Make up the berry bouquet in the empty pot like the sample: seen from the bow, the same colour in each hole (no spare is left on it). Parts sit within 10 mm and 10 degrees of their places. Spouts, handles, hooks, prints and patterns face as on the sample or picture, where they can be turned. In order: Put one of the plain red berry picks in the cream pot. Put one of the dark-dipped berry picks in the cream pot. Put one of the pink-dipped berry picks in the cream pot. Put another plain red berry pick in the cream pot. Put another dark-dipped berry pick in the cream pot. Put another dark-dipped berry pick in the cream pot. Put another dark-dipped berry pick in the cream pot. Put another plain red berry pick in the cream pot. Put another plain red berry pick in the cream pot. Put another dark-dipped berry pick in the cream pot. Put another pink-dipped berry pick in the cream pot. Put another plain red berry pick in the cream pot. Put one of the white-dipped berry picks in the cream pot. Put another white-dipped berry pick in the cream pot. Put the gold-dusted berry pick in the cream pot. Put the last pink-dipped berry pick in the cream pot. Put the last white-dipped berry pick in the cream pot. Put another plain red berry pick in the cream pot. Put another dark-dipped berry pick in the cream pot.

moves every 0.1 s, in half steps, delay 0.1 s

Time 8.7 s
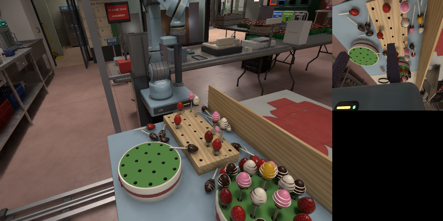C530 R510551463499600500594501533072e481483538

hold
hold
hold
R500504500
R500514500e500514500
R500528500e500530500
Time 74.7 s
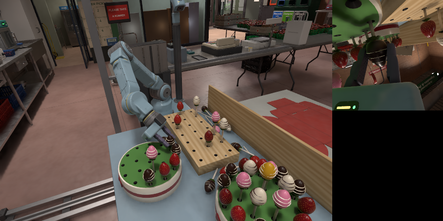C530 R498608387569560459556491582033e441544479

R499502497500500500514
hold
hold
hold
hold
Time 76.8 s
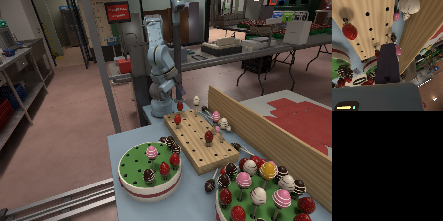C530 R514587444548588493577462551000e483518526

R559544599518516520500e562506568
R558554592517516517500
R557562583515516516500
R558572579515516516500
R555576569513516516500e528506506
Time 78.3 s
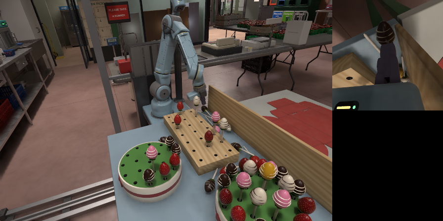C530 R545623483525597506594474523000e506521537

hold
hold
hold
R501500498
R506508485
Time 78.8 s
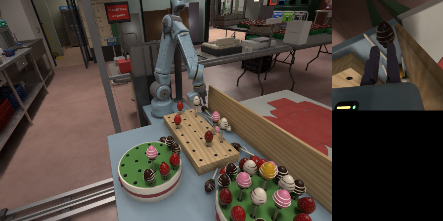C530 R545623483525597506594474523014e506521537

R513518471500502500500
R516526468500504500500
R516530474500504500500
R513532481
R507532494
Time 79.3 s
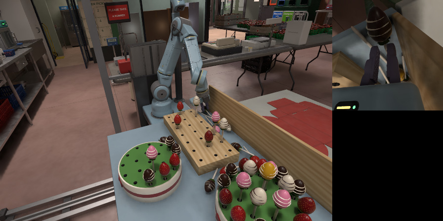C530 R548629476525597505594474521014e519525533

R500522500
R497510501
R497504501
hold
hold
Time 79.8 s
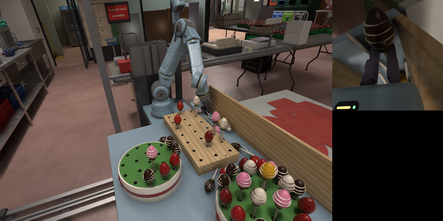C530 R548633476525597505594474521014e524528531

hold
R498500499500500500493
hold
hold
hold
hold
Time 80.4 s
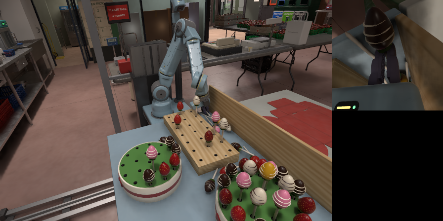C530 R548633476525597505594474521005e524528531

hold
R500482500
R499462497502502501500
R494438493507508498500
R488418487510512497500e428474503
R479404482513518494500
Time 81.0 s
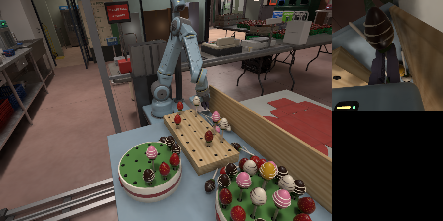C530 R547623475526596507595473516005e518525533

R475398476516524491500
R475406476516524491500
R474416478515522493500e446490495
R473418475514522490500e482496508
R468410471515526488500e490498511
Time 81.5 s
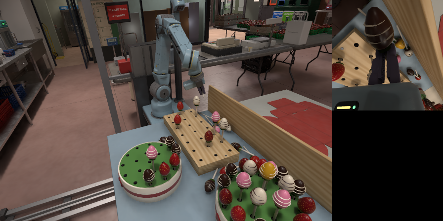C530 R540597468535592514594466492005e497519532

R459406466516530485500e485498501
R453408459517532483500e478498490
R449416453518532481500e468496477
R445428448517532478500
R437438440517532477500
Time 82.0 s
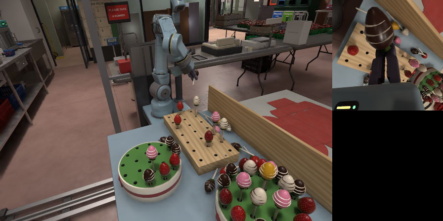C530 R527574457553584515580456460005e492518531

R431452438517530477500
R426464434520530475500
R427478432520530473500
R428492431520528473500
R428504431520524475500
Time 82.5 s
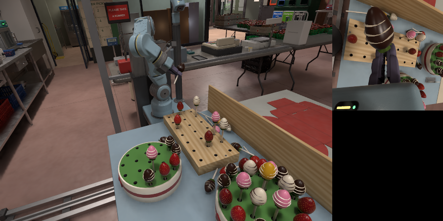C530 R507564440574566510553451431005e469520517

R426514430522522476500
R429522431522520474500
R433528433524518475500e417550435
R435534433525518477500e423556437
R434542431526518476500
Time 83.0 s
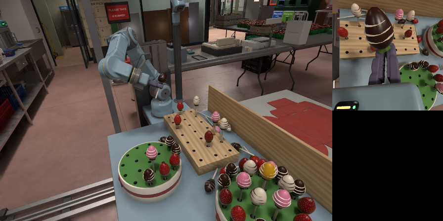C530 R488569421589545507527459413005e446530500

R441546434526518476500
R444552437526518476500
R446558438529518474500
R451564437529520472500
R458566442527522472500
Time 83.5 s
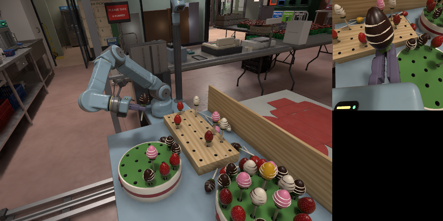C530 R472584403598521500504481402005e429548483

R463566446523524472500
R471564453517522477500
R481554465511516483500
R487542476506510489500
R494526487
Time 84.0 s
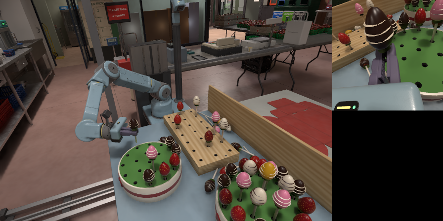C530 R463601390599501484484499401005e421564473

R499510497
R500502500
hold
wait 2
R502504501503500499500
R504508501
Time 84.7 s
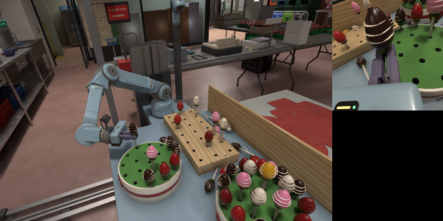C530 R463603389598500483483500402005e420567471

R502510501
R500510500
R500512500
R500512500
R500510500
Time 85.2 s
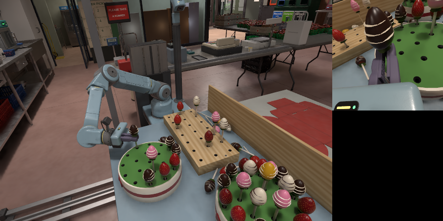C530 R464606389598500483483501402005e420568471

R500510500
R500512500
R498512499
R500510500
R500512500
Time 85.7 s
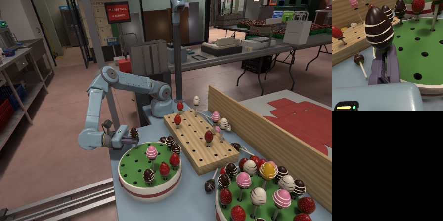C530 R463609389598500483483501402005e419570470

R500512500
R500512500
R500510500
R500510500
R499510502
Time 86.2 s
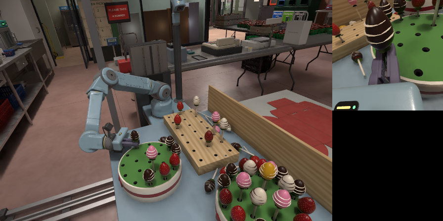C530 R463612389598500483483501402005e419572469

R500512500e491510501
R500512500
R500512500
R500510500
hold
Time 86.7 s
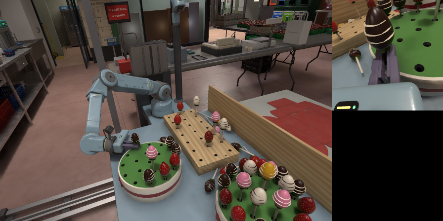C530 R463615390598500483483501402005e417574469

hold
R500500500500500500514
hold
hold
hold
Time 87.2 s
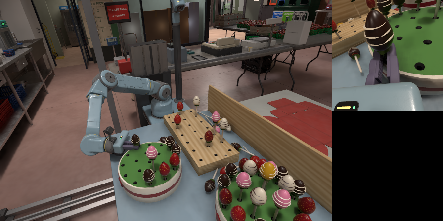C530 R463616389598500483483501402013e417574469

hold
hold
R486498497
R470494493
R458494499
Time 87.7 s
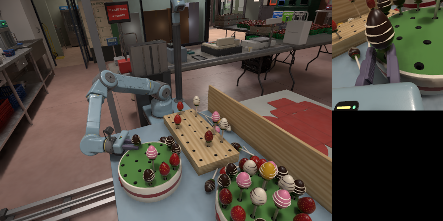C530 R462616389599500483483501401020e417575469

R455492511
R464488527501498503500
R482484542502496507500
R503484556508490520500
R518482566512482532530
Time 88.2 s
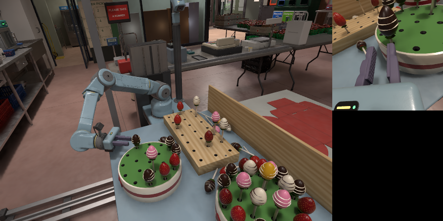C530 R453613395599503484484501401020e414572474

R535478573514480537500
R546476579513480541500
R553476581511482540500
R556476580508486537500
R558474579505488534500e573420557
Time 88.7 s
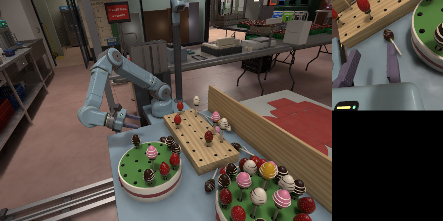C530 R463607415593537502499509400050e427548484

R563476579505488532500
R565478577503490531500
R568478576500490530500
R565482573497490526500
R570488571494492528500
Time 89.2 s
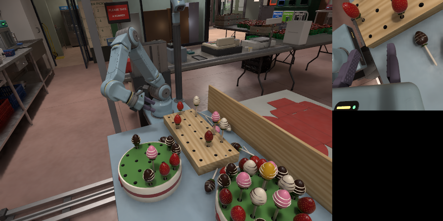C530 R480601436577562512505513401050e450528501

R573496563489494530500
R571506556484496531500
R560516539483496528500
R549522524483496523500
R536524513487498517500
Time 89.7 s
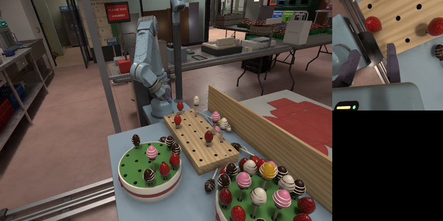C530 R499601452557582507508503400050e475519520

R523520506492500510500
R511512500
R504504501499500502500
hold
hold
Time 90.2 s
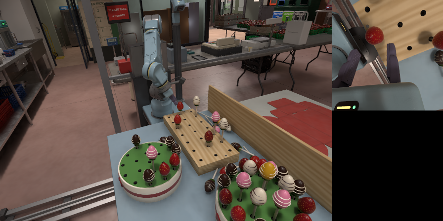C530 R504605454549587502508497400050e480518524

R511508500
R523518502502500501500
R526528503
R521534501
R514532503
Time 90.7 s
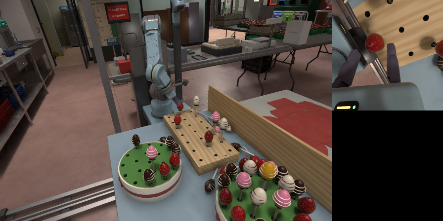C530 R508609454548588502509498400050e479519521

R509524503
R504516506
R500510504
R500502504
hold
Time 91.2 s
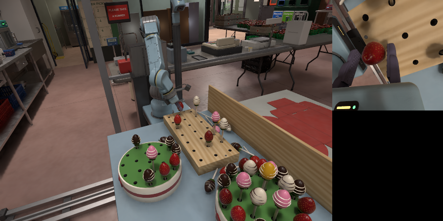C530 R510615455548587502509498400050e477519518

R500500500
R500500500502500501482
R500500500
hold
hold
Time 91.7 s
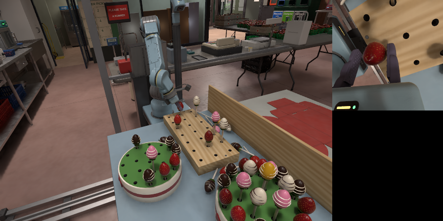C530 R511615455548588503509499400042e477519518

hold
hold
R500496500
R500490500
R500482500
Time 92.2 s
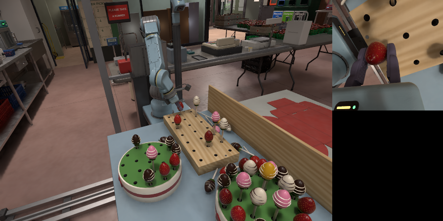C530 R511614455548588503509499400033e477519518

R500472500
R500456500
R500448500
R495454492
R489466479
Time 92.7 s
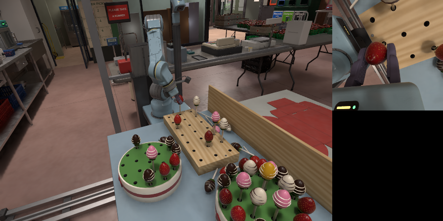C530 R510604455548588503509499400033e481518525

R473476458
R459480438
R449486419498500499500e441512435
R443488411499500497500
R444486409499502497500
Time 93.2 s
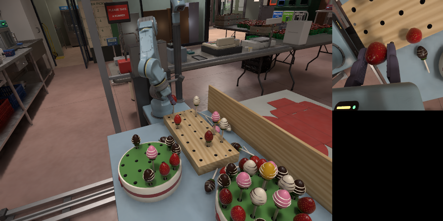C530 R500598439548587503509498400033e473520515

R455486409499504497500
R467488400
R478492394498502499500
R483494389496504499500
R486496393
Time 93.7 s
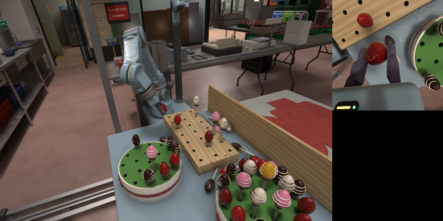C530 R489595411550587501506497400033e459529493

R489502402497504501500
R492508418
R494512442e492542448
R496514464
R499508485
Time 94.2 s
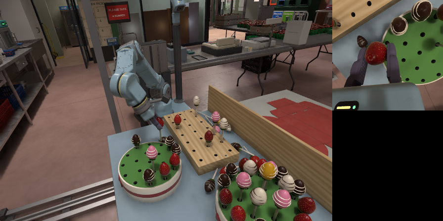C530 R486597390550587499504497400033e456543473

hold
R500500500
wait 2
R498502499
R498508499502500501500
R498514499
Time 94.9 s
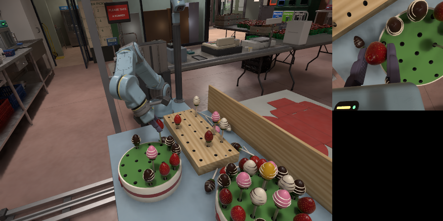C530 R486598388550587499504496400033e455544471

R500518500
R500524500
R500530500
R500534500
R500536500
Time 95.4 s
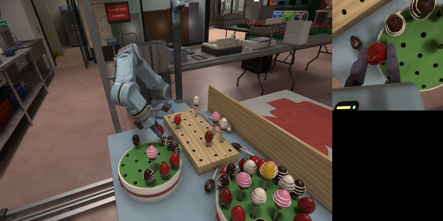C530 R486604388550587499504497400033e455545470

R500530500
R500522500
R500512500
hold
hold
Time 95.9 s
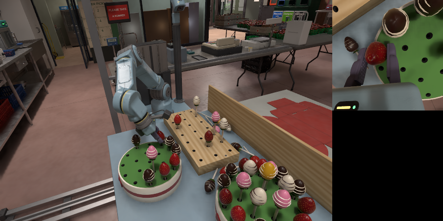C530 R486611388550587499504497400033e454547468

R500500500500500500513
hold
hold
hold
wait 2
R496486494
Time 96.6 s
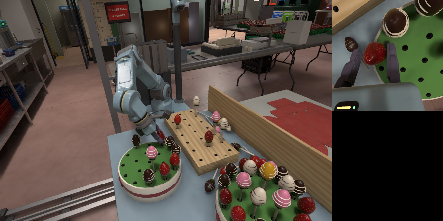C530 R486611388550587499504497400046e454547468

R493468491
R489450500500504500500
R488440515500506500500
R494446534499508502500
R503466550499510504507e504452559
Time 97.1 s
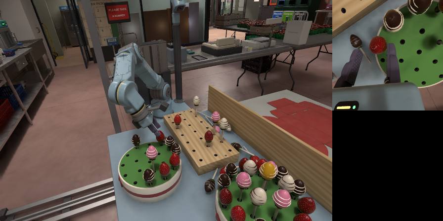C530 R484601389550587498501497400046e455544471

R516488572499512504500
R524508586499512502500
R533520595500514500500
R532526593503514499500
R531526578504512500500
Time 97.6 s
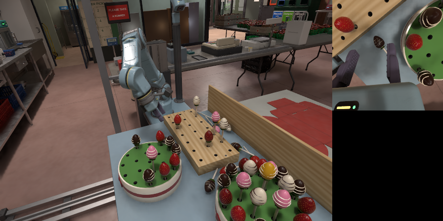C530 R489598409547588491490495401053e460529492

R531524560504510500500
R528522534
R522522515
hold
R504504501
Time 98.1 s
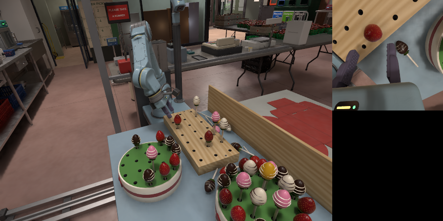C530 R497605423547588490483498402053e466524502

R500500500
hold
hold
hold
R511508498
R524518494503500499500
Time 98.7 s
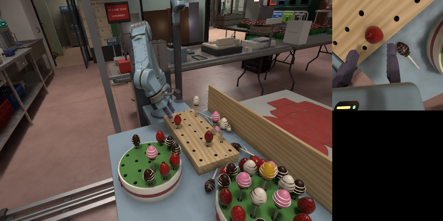C530 R498606423547588490483498402053e466524501

R525528494
R521534495503500499500
R515530499
R509524503
R505516508
